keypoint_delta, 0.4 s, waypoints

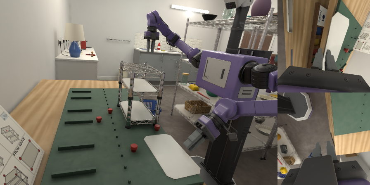R 88 83 1192, 2 100 1, -96 2 -29, 21. L 232 380 546, -67 71 -24, -67 -71 -23, 13. Base. Camera 407, 3 32 95, 100 -10 0

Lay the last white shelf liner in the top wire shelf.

R500500500 L478511493500499498500499499 B500500500
